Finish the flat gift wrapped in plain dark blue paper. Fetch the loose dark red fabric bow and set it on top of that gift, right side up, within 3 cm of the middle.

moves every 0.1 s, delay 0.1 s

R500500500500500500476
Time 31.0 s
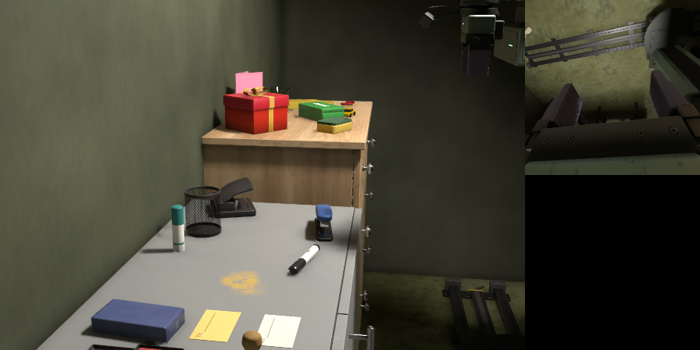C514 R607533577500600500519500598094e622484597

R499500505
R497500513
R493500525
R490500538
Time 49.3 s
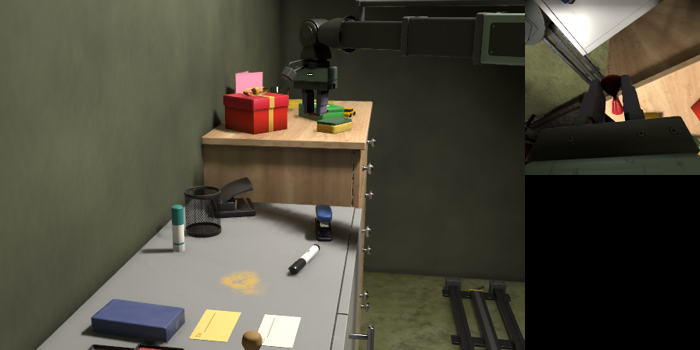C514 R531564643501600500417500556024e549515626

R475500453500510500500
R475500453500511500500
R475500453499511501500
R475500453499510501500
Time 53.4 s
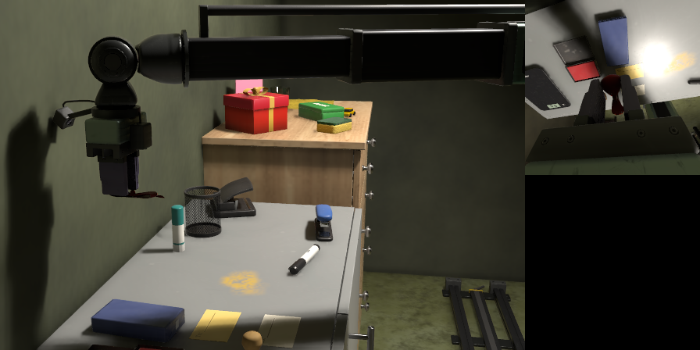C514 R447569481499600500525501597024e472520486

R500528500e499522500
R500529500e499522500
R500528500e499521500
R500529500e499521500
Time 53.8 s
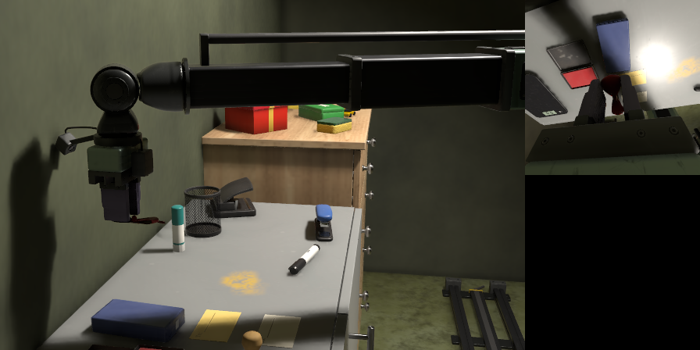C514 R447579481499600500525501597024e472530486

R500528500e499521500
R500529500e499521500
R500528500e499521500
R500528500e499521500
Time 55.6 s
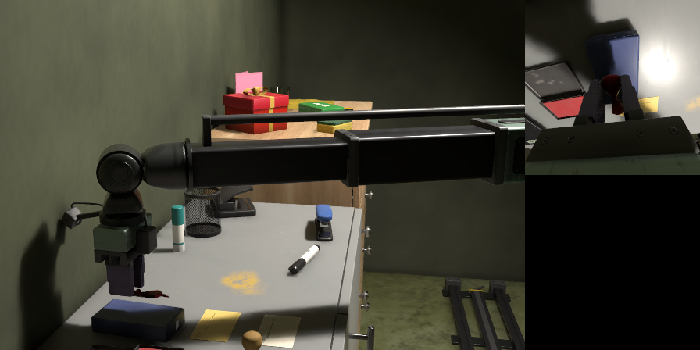C514 R447607481499600500525501597024e472559486

R500502500
R500502500
R500503500
R500503500
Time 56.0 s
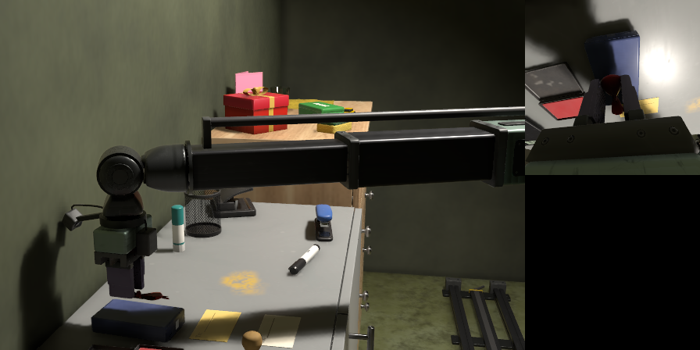C514 R447608481499600500525501597024e472559486

R500504500
R500504500
R500504500
R500504500
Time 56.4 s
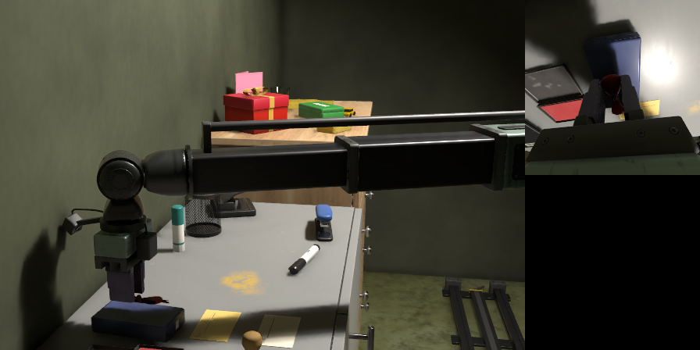C514 R447610481499600500525501597024e472561486

R500505500
R500505500
R500505500
R500505500
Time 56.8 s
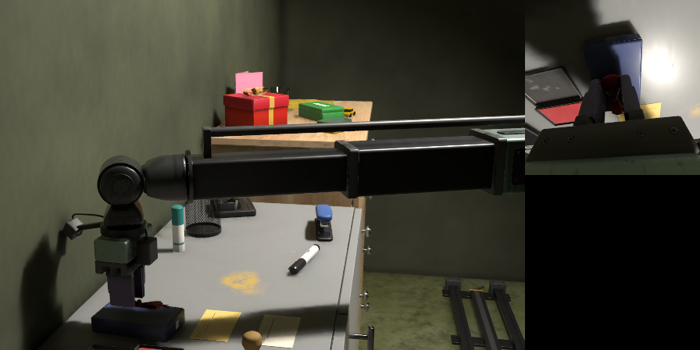C514 R447612481499600500525501597024e472563486

R500505500
R500505500
R500505500
R500505500
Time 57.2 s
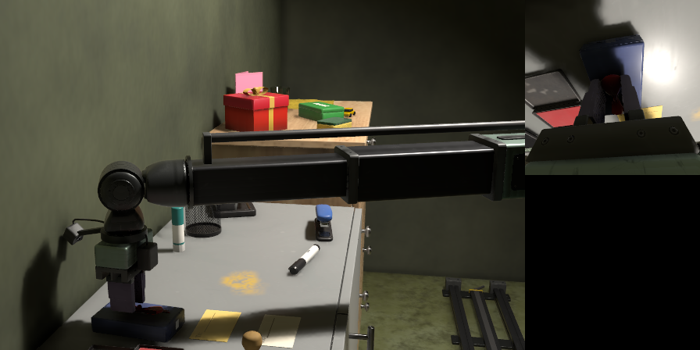C514 R447614481499600500525501597024e472565486

R500504500
R500504500
R500500500e500499500
hold
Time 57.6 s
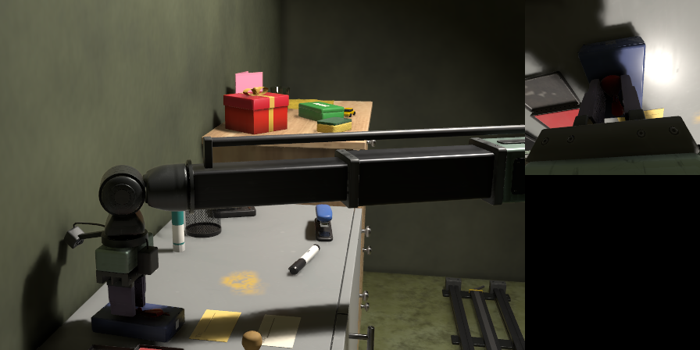C514 R447616481499600500525501597024e472567486

hold
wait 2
R500500500500500500540
hold
hold
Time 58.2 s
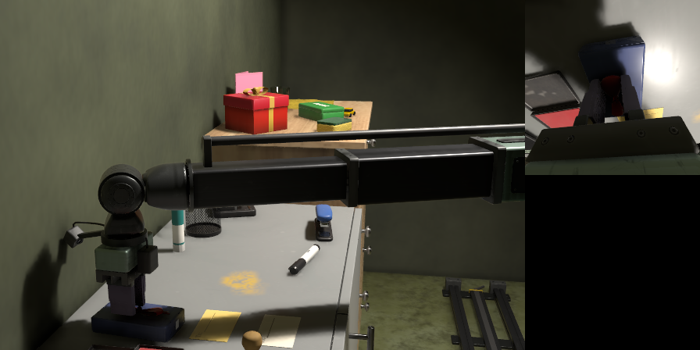C514 R447615481499600500525501597024e472567486

hold
hold
hold
hold
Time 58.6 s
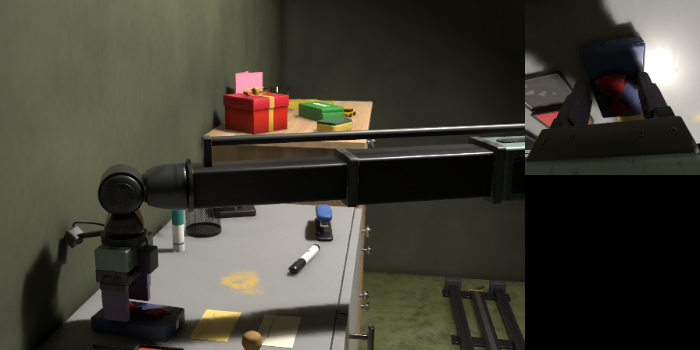C514 R447615481499600500525501597064e472567486

hold
R500499500
R500493500e500493500
R500485500e500485500
R500478500e500480500
R500473500e500478500
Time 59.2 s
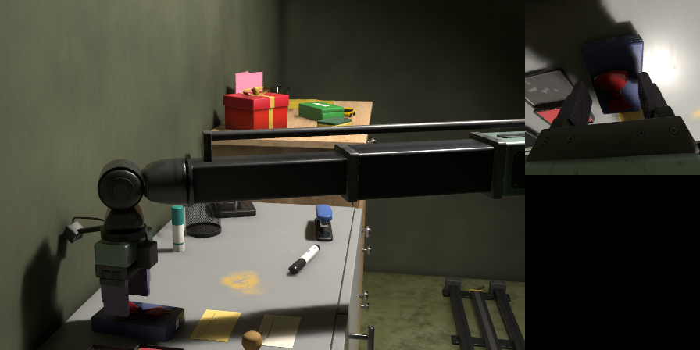C514 R447612481499600500525501597064e472563486

R500471500e500478500
R500472500e500478500
R500472500e500478500
R500474500e500478500
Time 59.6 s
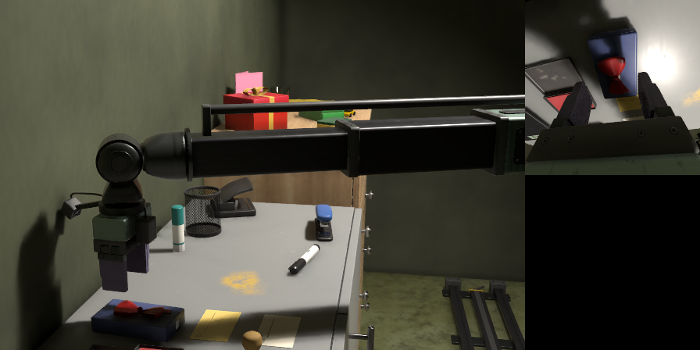C514 R447602481499600500525501597064e472553486

R500479500e500479500
R500488500e500488500
hold
hold
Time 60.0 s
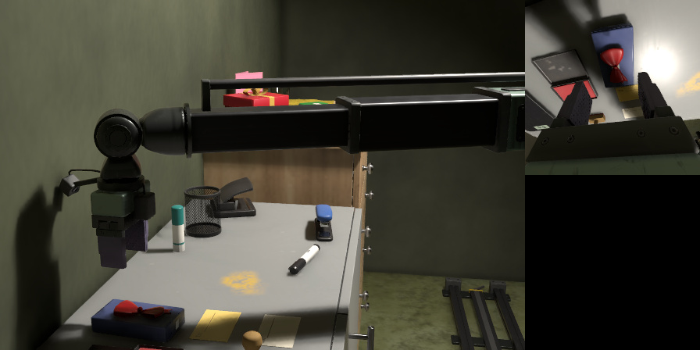C514 R447594481499600500525501597064e472545486

hold
hold
hold
hold
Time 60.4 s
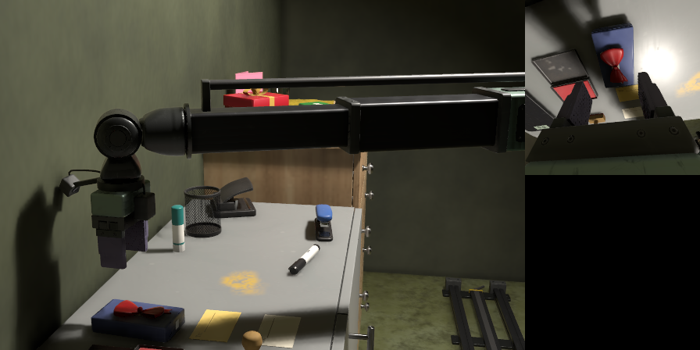C514 R447594481499600500525501597064e472545486

hold
hold
hold
hold
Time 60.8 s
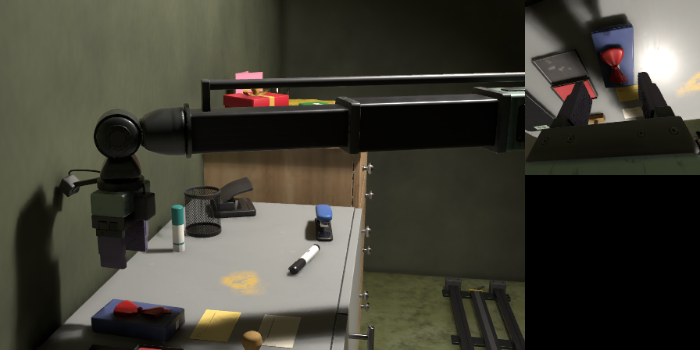C514 R447594481499600500525501597064e472545486

done
